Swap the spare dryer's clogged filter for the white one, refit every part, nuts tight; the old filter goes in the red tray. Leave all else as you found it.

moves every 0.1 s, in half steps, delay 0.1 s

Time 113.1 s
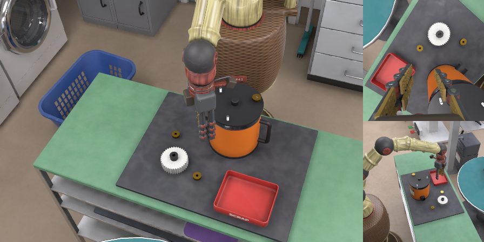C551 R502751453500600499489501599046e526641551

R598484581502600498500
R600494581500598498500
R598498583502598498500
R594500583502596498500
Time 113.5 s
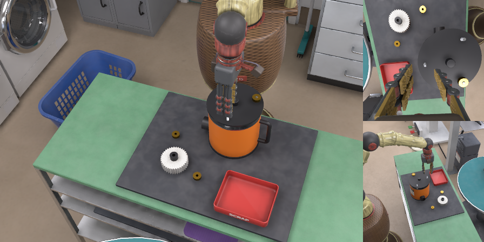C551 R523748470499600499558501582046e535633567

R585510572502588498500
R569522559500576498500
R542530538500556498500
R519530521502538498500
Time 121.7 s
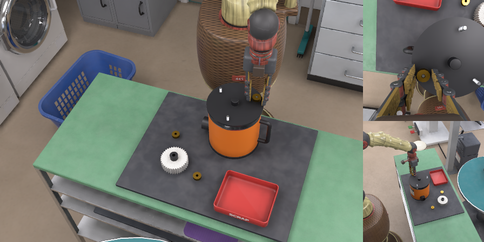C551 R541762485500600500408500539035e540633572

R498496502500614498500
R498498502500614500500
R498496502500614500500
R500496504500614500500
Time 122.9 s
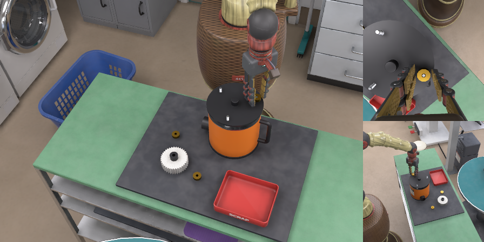C551 R541761485500600500596500529033e540633572

R498496502500504500500
hold
hold
hold
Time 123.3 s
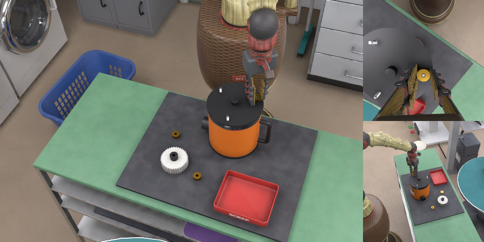C551 R541761485500600500597500524025e540633572

R498496502500450500500
R498496502500400500500
R498496502500380500500
R498496502498380500500
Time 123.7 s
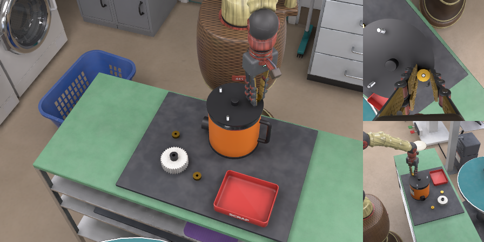C551 R541761485500600500576500565025e540633572

R498496502498380500500
R498496502500378500500
R498496502500378500500
R496496502498378500500
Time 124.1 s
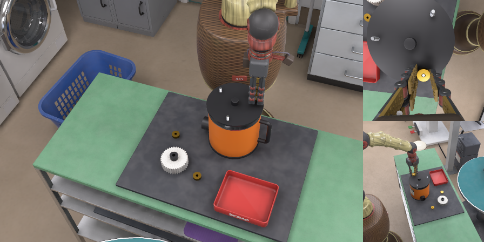C551 R541761485500600500487500599025e540633572

R496496502498380500500
R496496502498380500500
R496496502498378500500
R496496502498378500500
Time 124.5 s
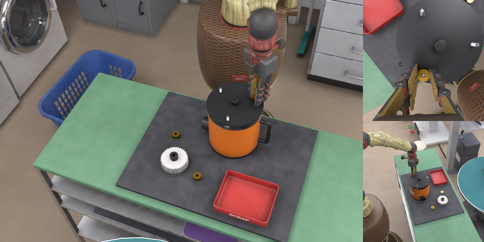C551 R541761485500600500421500562025e540633572

R498496502498378500500
R498496500498378500500
R498496500498380500500
R498496500498380500500
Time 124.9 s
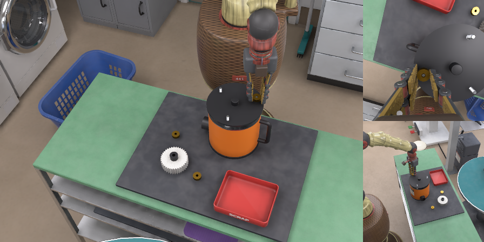C551 R541761485500600500406500467025e540633572

R498496500498378500500
R498496500498378500500
R498496500498378500500
R498496500498378500500
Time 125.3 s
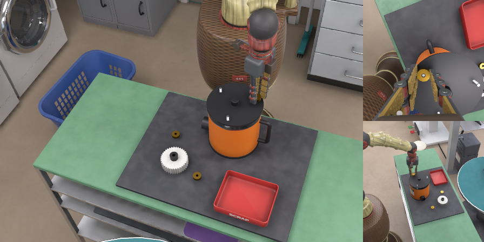C551 R541761485500600500467500406025e540633572

R498496500498380500500
R498496500498380500500
R498496502498378500500
R498496502498378500500
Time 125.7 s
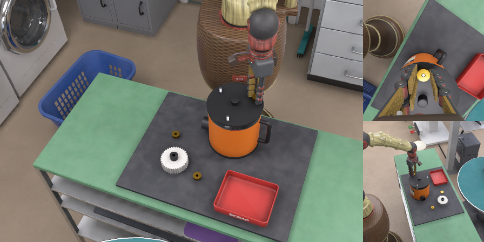C551 R541761485500600500552500415025e540633572

R498496502498378500500
R498496502498386500510
R498496502498420500500
R498496502498460500500
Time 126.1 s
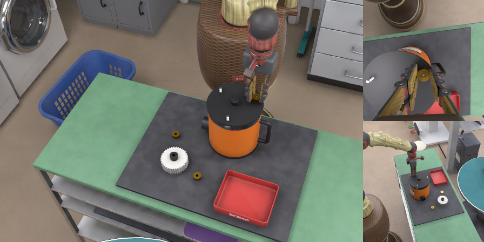C551 R541761485500600500596500471025e540633572

R498496502498486500500
hold
hold
hold
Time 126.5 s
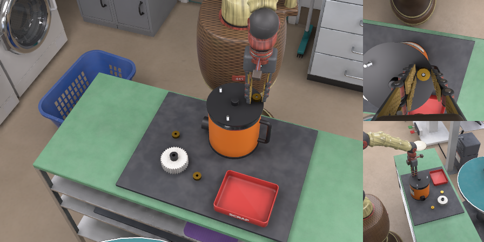C551 R541761484500600500598500481035e540633572

hold
hold
R498498502500546498500
R498498502500592498500
R498498502500612500500
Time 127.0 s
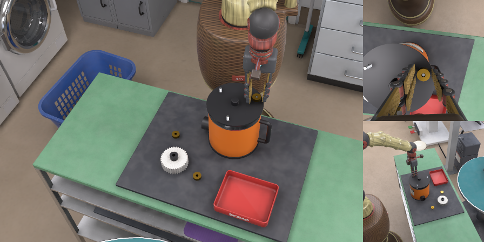C551 R541761485500600500592500460035e540633572

R500496502500614500500
R500496502500614500500
R498496502500614498500
R496498502500614498500
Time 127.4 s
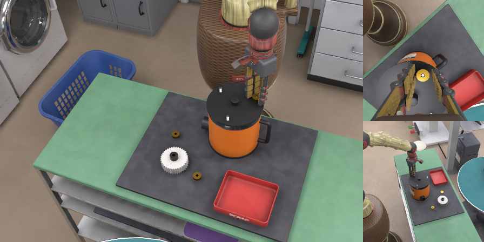C551 R541761484500600500532500405035e540633572

R496498504500614500500
R498496504502614500500
R498496502500614500500
R498496502500614500500
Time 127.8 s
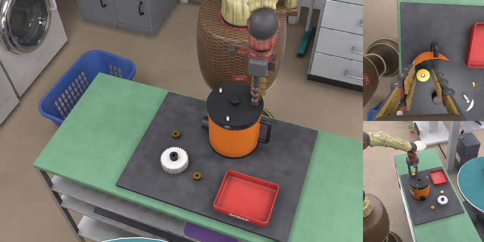C551 R541761484500600500442500419035e540633572

R498498504500612498500
R498496502500612498500
R498496502500614500500
R498496504500614500500
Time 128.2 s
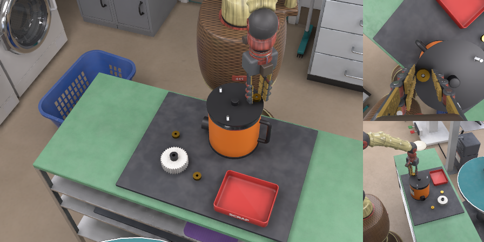C551 R540761484500600500403500478035e540633572

R498498504500614500500
R498498504500614500500
R498498502500614498500
R498496502500614498500
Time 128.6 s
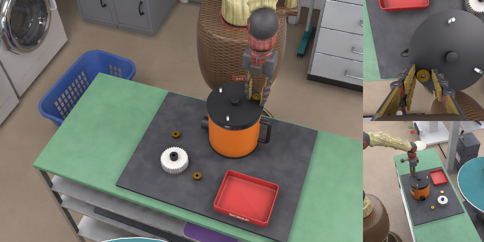C551 R541761485500600500418500557035e540633572

R498496504500614500500
R500496504500614500500
R500498504500614500500
R498496502500612500500
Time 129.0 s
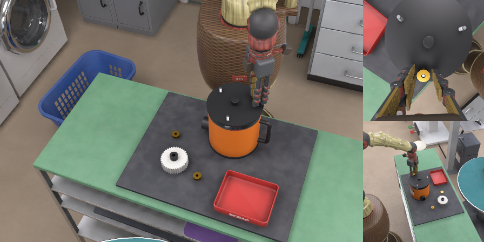C551 R541761485500600500488500599035e540633572

R498496502500612500500
R498496502500614500500
R500498504500614500481
R500498502498614500500
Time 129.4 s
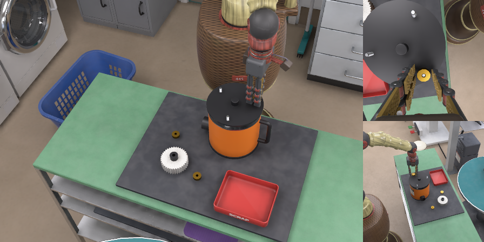C551 R541761485500600500565500576035e540633572

R500498502498606500500
R498496502500568498500
hold
R498496502500504500500
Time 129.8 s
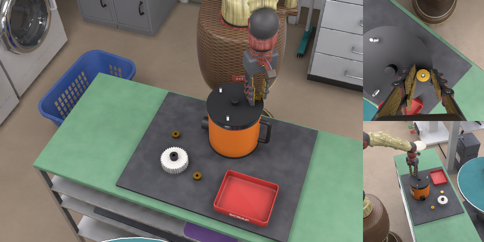C551 R541761485501600500597499524026e540633572

hold
hold
hold
R496496502500450500500
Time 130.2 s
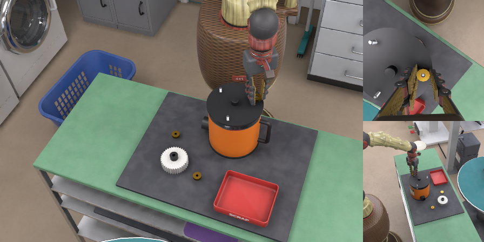C551 R541761485500600500597500524025e540633572

R496496504500402500500
R496496504498380500500
R496496502498378500500
R496496502500378500500
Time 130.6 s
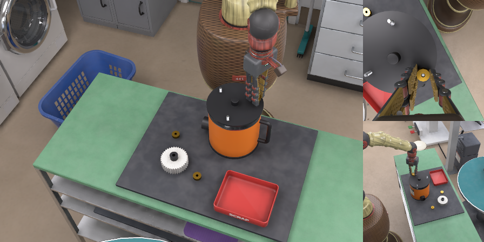C551 R541761485500600500560500580025e540633572

R496496502500378502500
R496496502498378502500
R496496500498378500500
R496496500498378500500
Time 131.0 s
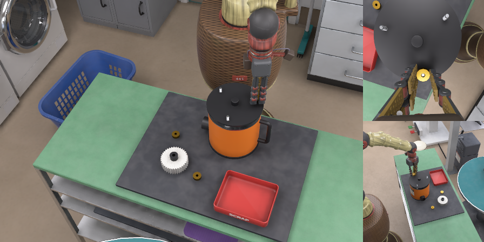C551 R541761485500600500465500594025e540633572

R496496500498378500500
R496496500498378500500
R498496500498380500500
R498496500498380500500
